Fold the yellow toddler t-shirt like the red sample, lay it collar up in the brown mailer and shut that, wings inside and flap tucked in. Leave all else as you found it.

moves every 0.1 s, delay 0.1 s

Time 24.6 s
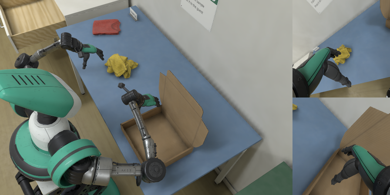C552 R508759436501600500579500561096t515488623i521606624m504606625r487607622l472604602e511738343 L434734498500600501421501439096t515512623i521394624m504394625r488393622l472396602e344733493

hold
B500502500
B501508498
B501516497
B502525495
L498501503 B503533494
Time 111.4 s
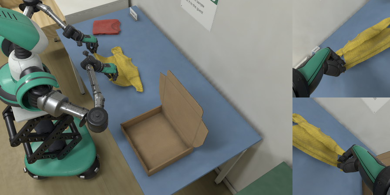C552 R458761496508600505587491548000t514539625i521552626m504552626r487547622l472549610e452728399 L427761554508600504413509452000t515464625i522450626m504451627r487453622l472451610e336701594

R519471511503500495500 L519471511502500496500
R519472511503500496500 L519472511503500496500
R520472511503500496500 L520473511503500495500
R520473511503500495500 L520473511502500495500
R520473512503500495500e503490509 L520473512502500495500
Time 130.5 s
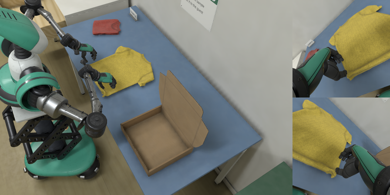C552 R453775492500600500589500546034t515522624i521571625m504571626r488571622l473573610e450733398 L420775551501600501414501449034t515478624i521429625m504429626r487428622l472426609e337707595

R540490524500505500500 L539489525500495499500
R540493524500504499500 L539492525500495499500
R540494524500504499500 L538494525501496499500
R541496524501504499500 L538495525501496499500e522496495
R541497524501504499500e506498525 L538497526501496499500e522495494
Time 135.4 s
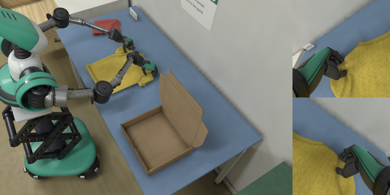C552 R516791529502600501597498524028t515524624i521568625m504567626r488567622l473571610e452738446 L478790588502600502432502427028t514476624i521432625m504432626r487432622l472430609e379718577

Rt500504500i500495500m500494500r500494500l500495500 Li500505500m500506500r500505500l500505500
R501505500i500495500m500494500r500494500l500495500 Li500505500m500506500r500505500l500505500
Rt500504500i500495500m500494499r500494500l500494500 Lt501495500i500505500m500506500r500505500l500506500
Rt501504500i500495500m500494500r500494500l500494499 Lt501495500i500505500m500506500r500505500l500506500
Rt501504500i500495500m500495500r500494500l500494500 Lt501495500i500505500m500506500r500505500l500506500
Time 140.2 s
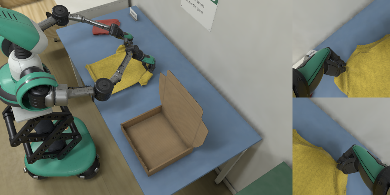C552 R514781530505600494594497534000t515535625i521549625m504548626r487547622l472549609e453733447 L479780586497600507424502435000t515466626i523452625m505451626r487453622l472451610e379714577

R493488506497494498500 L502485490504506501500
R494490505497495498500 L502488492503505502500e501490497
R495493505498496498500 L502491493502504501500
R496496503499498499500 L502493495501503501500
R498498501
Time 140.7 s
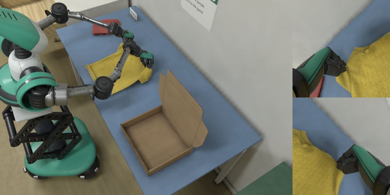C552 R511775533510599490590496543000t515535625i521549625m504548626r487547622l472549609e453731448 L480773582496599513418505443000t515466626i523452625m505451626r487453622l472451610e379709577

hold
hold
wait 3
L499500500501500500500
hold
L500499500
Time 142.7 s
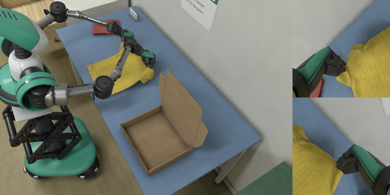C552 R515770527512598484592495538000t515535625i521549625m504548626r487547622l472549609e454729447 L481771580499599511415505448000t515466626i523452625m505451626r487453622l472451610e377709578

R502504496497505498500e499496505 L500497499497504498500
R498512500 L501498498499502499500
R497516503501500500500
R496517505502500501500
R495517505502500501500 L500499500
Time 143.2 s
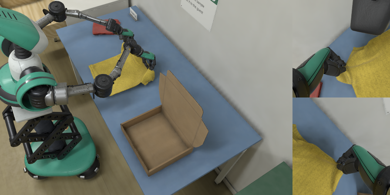C552 R515775526512597481594495533000t515535625i521549625m504548626r487547622l472549609e453729449 L481769579502600508412506452000t515466626i523452625m505451626r487453622l472451610e375709580

R495516506502500501500
R495516506504499502500
R495516506505498503500
R495515505506498503500
R495515506506498503500
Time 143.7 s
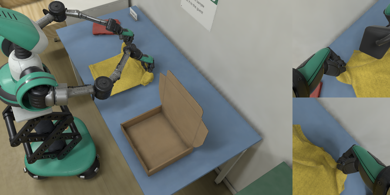C552 R513782530509599486594496534000t515535625i521549625m504548626r487547622l472549609e452733449 L481769579502600507413506452000t515466626i523452625m505451626r487453622l472451610e375709580

R495513506506498503500
R496511505505499502500
R497508504504499502500
R498505503503499501500
R498503502
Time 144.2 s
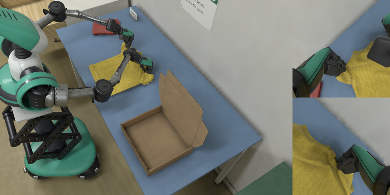C552 R511788533506600495593497536000t515535625i521549625m504548626r487547622l472549609e452737448 L481769579502600508413506452000t515466626i523451625m505451626r487453622l472451610e375709580

hold
hold
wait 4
R502499499501501501500 L499501502500498500500
R504499498 L498503505500497500500
R506498497501502501500 L497507508500495500500
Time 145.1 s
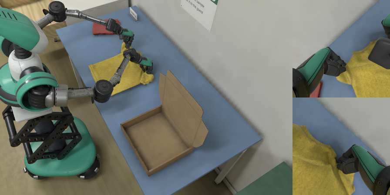C552 R511789533505600496593496536000t515535625i521549625m504548626r487547622l472549609e451737447 L481769580502600508413506451000t515466626i523451625m505451626r487453622l472451610e375709580

R507497496501503500500 L497509510500494500500i497509496
R508497496501504500500 L498511511500493500500
R508497496501504500500 L498512512500492500500
R508498497502503501500 L499514511500492500500
R507499497502503501500 L499515509499492500500
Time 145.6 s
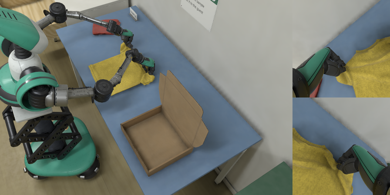C552 R515788531504600498595497531000t515535625i521549625m504548626r487547622l472549609e452737448 L480774585502600507419506442000t514466625i521451625m505451626r487453622l472451610e376711580

R507500497501503501500 L501515508499493500500
R507501498500503501500 L501515508499495499500e504505497
R506501499500502501500 L501516508498496499500
R505502498500502500500 L501515507498496499500
R505502498501502500500 L502514505498496499500
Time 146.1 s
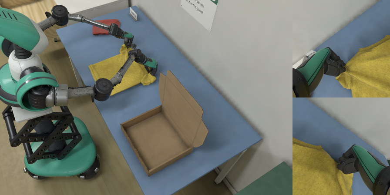C552 R518788530502600500596498527000t515535625i521549625m504548626r487547622l472549609e451736449 L480782589502600505426505433000t514466625i520451625m505451626r487453622l472451610e378715578

R504503499 L502513504499497499500
R503502499500501501500 L502510503499498499500
R501501500 L502506502499498500500
R500500500500501500500 L501503500
hold
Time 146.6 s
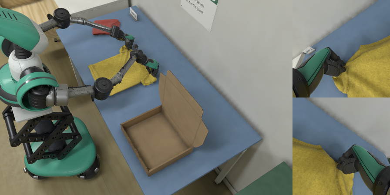C552 R520789530501600500597499524000t515535625i521549625m504548626r487547622l472549609e451736451 L481788591502600502429503429000t514466625i520451625m505451626r487453622l472451610e380719576

hold
R500500500
Lt503477492
Rt501513495i499496498m500500498r499505500l499505501 Lt502485495i500503499m500501498r500494500l499495500
R500499500t501499499i500509501m499510499r500513500l499515501 Lt501499498i501489502m499490499r500487500l498487501
Rt500490500i500517501m500516500r500521500l499518501 Lt501509499i500481501m499482500r499480500l499480500
Rt500487500i500519499m500519500l501517499 Lt501511499i500481500m500484499r500486500l501483500
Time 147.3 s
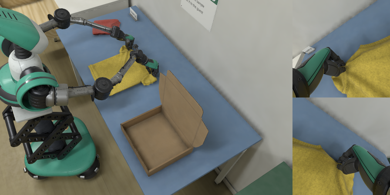C552 R520789530501600500597499524000t515537624i521552626m504552626r487552622l471555610e451736451 L481789591502600502429503429001t514465625i521450626m504448625r487448622l471446610e380719576

Rt500488500i500515499r500511500l501509499 Lt500511500i500485499m500488500r501491499
Rt500495500i500506499m500506499l501505499 L500499500500500499500t500505500i500493499r501495500l501496499
R500499500t500499500 Lt500501500i500498499
hold
R500499500501499500500
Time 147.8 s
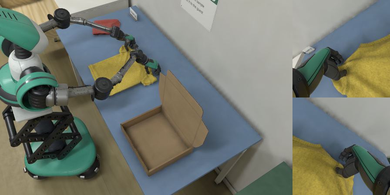C552 R520789530501600500597499524031t515524624i521570625m504569625r487570622l472572609e451736451 L482788591503600502429504429031t515476624i521430625m504430625r488431622l472429609e380719576

hold
R500500500500500500500
hold
R499499500
hold
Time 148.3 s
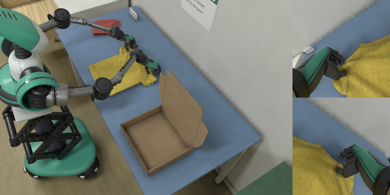C552 R520789530501600501597499524030t515524624i521570625m504569625r487570622l472572609e451736451 L482788591503600502429504429030t515476624i521430625m504430625r488431622l472429609e380719576

hold
R499492500500499500500t500497500i500502500m500503500r500503500l500503500 L500492500500501500500t500503500i500497500m500497500r500496500l500497500
R499482500500498500500 L499483500500502500500
R497471499500496499500e507487489 L499474500501503500500m500498500
R492466497500494500500 L497472500501504501500
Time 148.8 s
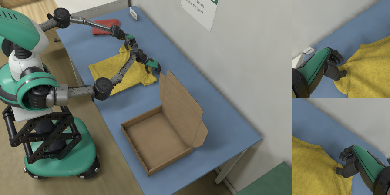C552 R520786530501600501597498525034t515522624i521571625m504571625r487572622l472574609e451735450 L482785591503600502429504430034t515477624i521428625m504428625r488428622l472426609e379718577

R481468495500490500500 L496476501500506500500
R470474495500486501500 L495484502499507500500
R462481496500485501500 L494490503500507500500e490493507
R457485498500487501500 L493493503500507500500e490493507
R454489498499489501500 L492495503500506500500
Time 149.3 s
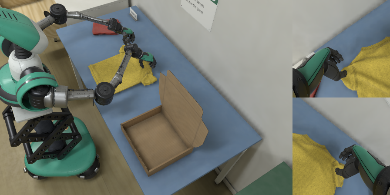C552 R507771528502600501589498545036t515521624i521572625m504572625r487573622l472575609e455732435 L479775592503600503421504439036t515478624i521427625m504428625r488427622l472426609e374712581

R453491499499489501500 L493496503499505500500
R454492500500489501500 L494497503500505500500
R453494501500490502500e501499490 L494498504500505500500
R453495502499490502500 L494498503500506500500
R453496503499489501500 L495498503500506500500
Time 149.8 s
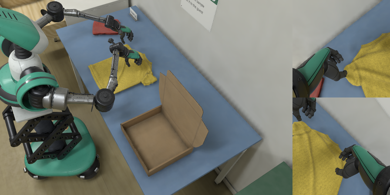C552 R486767528501600501581498559036t515521624i521572625m504572625r487573622l472575609e456733429 L476774593503600503416504446036t515478624i521427625m504428625r488427622l472426609e370712584

R453498504500488501500 L496498503500506500500
R453500506500487501500 L497499502500505500500
R454501508500486501500 L497500502500505500500
R453502510499486501500 L497501502499505500500
R454504511500486500500e498502511 L498500503499504500500
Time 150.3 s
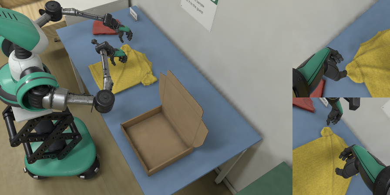C552 R460767532501600501564499576036t515521624i521572625m504572625r487573622l472575609e455735430 L474773595503600502411504455036t515478624i521427625m504428625r488427622l472426609e366712586

R455506512500487500500e498502513 L498500503500504500500
R456507513500487500500 L498500502500504500500
R456508514500487501500 L498501501500504500500
R457509516500487501500 L499500501500504500500
R458511516500487500500 L499500501500505500500
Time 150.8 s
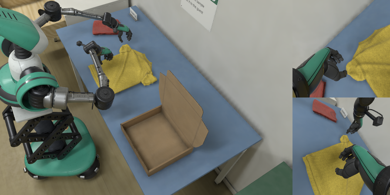C552 R437770539500600500545500589036t515521624i521572625m504572625r487573622l472575609e454737438 L473774596503600502408504462036t515478624i521427625m504428625r488427622l472426609e365713587

R462512515500488500500 L499501501500504500500
R468511514500490500500 L499502501500503500500
R477509511500493500500 L499502500500502500500
R483506508501495501500 L500501500500502500500
R491503504
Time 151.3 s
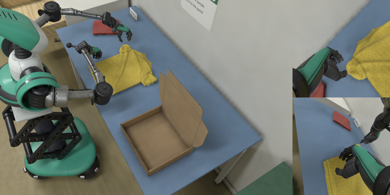C552 R421776546501600500529500596036t515521624i521572625m504572625r487573622l472575609e451740447 L473775596503600502406503467036t515478624i521427625m504428625r488427622l472426609e365714587

Re500497501
hold
hold
R499501500500503500500t500502500i500498500m500498500r500498500l500498500 L500502499
R499502501500507499500t500505499i500499500m500499500 L501503499
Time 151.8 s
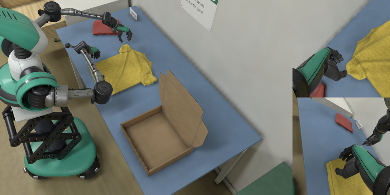C552 R420776547500600500528500596036t515521624i521572625m504572625r487573622l472575609e451740447 L473775596503600502405503468036t515478624i521427625m504428625r488427622l472426609e365714587

R498504502500510499500t501514497i500494499m500497499 L502506499
R497507502501513500500t500502500i499500500m500500501 L502508499
R497510502501516500500t501509498i500495499m500497499 L502511499499500501500
R497512502501516499500t499493502i500502501m500500501 L501513499
R498514502500515499500 L501515499
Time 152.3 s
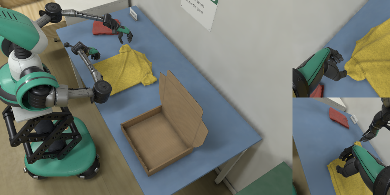C552 R419780548500600501548499588023t516531623i521567624m504569625r487571622l472573609e448743452 L474779596502600501405502468036t515478624i521427625m504428625r488427622l472426609e367716586

R498515502500513499500 L500516499
R498516501500509500500 L500516499
R498515501500505500500 L500514500
R499512500500503500500 L500510500
R499508500 L500508500
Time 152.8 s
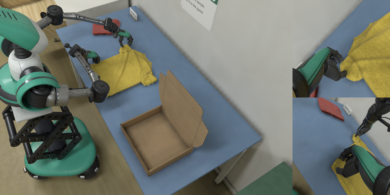C552 R418788548501600501562498578031t514524625i521570625m504570625r487571622l472573609e445747455 L474787596502600501405502468036t515478624i521427625m504428625r488427622l472426609e368720585

R500504500
hold
hold
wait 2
R499501500 L500501500
R499503500 L500503500
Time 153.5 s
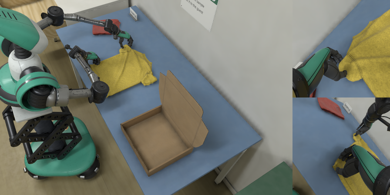C552 R418789548501600501563498578031t514524625i521570625m504570625r487571622l472573609e444748454 L474788596502600501405502468036t515478624i521427625m504428625r488427622l472426609e368721585

R500504500 L500504499
R500504500 L500504499
R500504500 L500504500
R499504500 L499504500
R500504500 L499505500
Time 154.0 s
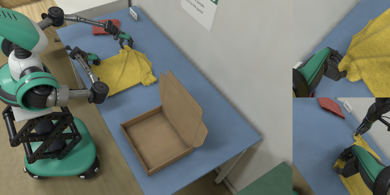C552 R418791549501600501563498578031t514524625i521570625m504570625r487571622l472573609e444749454 L475790596502600501405502468036t515478624i521427625m504428625r488427622l472426609e368721585

R500505499t501500500
L500505500t500501501
Lt500502501
R500504500
Rt502499500 Lt501502501
hold
Rt502498500
Rt501502500i500496500m500496500r500496500l500497500 Lt501497500i500502500m500503500r500504500l500504500
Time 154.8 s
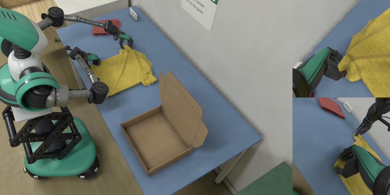C552 R418791548501600501563498578030t514524624i521570625m504570625r487571622l472573609e444749454 L475790595502600501405502468035t514478625i521427625m504428625r488427622l472426609e368722585

Rt501503501i500495500m500495500r500494500l500495500 Lt501495500i500504500m500505500r500506500l500506500
Ri500494500m500495500l500495500 Lt501495500m500505500
Rt501504500i500494500m500495500r500494500l500494500 L500505501t501495500i500504501m500505500r500506500l500505500
Rt501506500i500494500m500495500r500494500l501494500 Lt501495500i500504501m500505500r500506500l500505500
Ri500494500m500495500r500494500l501494500 Lt501494500i500504500m500505500r500506500l500505500
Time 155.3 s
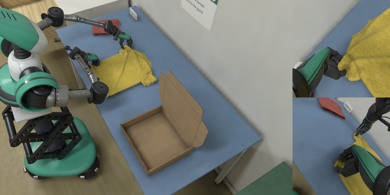C552 R418791548501600501563498578020t514527624i521562626m504563625r487562622l472565609e444749454 L474790595502600501405502468025t514474625i521433626m504435625r488435622l472434609e368722585

Rt501505500i500494500m500495500r500494500l500494500 Li500507500m500505500r500506500l500505500
Rt501505500i500494500m500495500r500494500l500494500 Lt500494500i500507500m500505500r500506500l500505500
Rt500506500i500494500m500495500r500494500l500494500 Lt500494500i500506500m500505500r500506500l500505500
Rt500506500i500493500m500495500r500494499l500494500 Lt500494500i500507500m500505500r500506500l500505500
Rt500506500i500493499m500495500r500494499l500494500 Lt501494500i500507500m500505500r500506500l500505500
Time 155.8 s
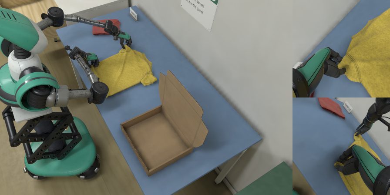C552 R418791548501600502563498578006t515534625i521554626m504556626r487553622l472556610e444749454 L474790595502600501405502468010t514467625i521442626m504442625r488444622l472441609e368722585

Rt500507499i500493498m500495499r500494500l500494500 Lt501493500i500507500m500505500r500506500l501505500
Rt501503499m500494499l500495500 Lt501493499i500508499m500506500r500506499l501505500
R501504500m500494499 Lt500492499i500507498m500506500r500505499l500505500
Rm500495500 Lt500498499m500506499l500505500
R501504500t501505499i499499500m500500499 Lt501493499i500504499m500502499
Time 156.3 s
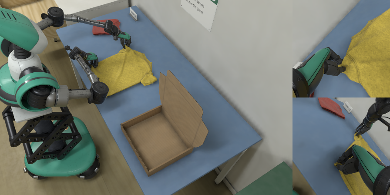C552 R418791549501600502563498578001t515534625i522550625m504551626r487547622l472549610e444749454 L474790595502600501405502468001t515464626i521449626m504448627r488452621l472448609e368722585

Rt501510498i499497499m500500499 Lt501488497i499506498m501503498
Rt501514496i499494498m500499498 Lt501484495i499508497m501504497
Lt501484495i499509497
R501505500t501513496m500497499
hold
hold
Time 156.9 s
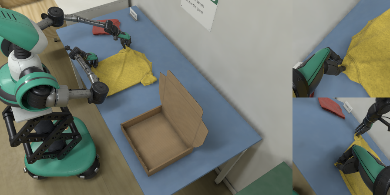C552 R418791549501600502563498578000t514536625i521550626m503551625r487547622l472549610e444749454 L474790595502600501405503468000t515463626i522449626m504447626r488453621l473451609e368722585

R501504500
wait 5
R501505500
hold
hold
R501504500
hold
Ri499493497
hold
hold
hold
hold
R501502500499501499500t502514495i499491497m501496498 L500502501499500500500t502483494i499510496m500506497
R501499500t502519494i499489496m501495498 L500497500498500500500t502478492i498512495m500507497
R501495499498500498500t502519493 L501491499497500499500
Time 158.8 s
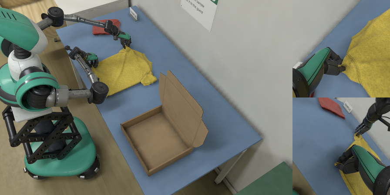C552 R418791548502600501563498578000t514537624i521551626m504552625r487547622l472549610e444749455 L474790595502600500405502468000t515463625i522449626m504447626r488453621l473451609e368722585

R500491498498499497500 L502484498497499499500
R500488497497499496500t502519493i498488495m500493497 L503479496497499498500
R501487497497500496500 L504478493496500498500
R502488496497500496500 L505479492496500498500t503478492
R503489495497500496500 L506481491496500498500i500513495
